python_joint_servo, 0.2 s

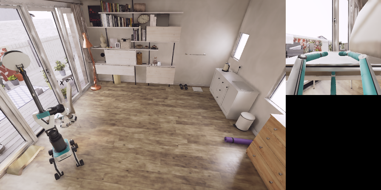R joints 32 20 -60 55 -104 -64 -93, 706 -122 516, 98 -3 20, 7 -87 -49, 44, tips 0 -28 200, 24 14 199, -25 14 200. Torso joints 150. Base. Camera -1799 -330 2214, 68 -49 -54, -59 -81 0
arm.servo_j([0.552, 0.352, -1.050, 0.952, -1.822, -1.114, -1.623])
arm.gripper.move(0.044)
arm.move_thumb(0.000, -0.028, 0.200)
arm.move_index(0.024, 0.014, 0.199)
arm.move_middle(-0.025, 0.014, 0.200)
torso.move(0.150)
base.move(0.000, 0.000, 0.000)

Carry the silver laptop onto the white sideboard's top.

arm.servo_j([0.551, 0.353, -1.050, 0.955, -1.821, -1.111, -1.625])
arm.gripper.move(0.037)
arm.move_thumb(0.000, -0.024, 0.200)
arm.move_index(0.021, 0.012, 0.200)
arm.move_middle(-0.021, 0.012, 0.200)
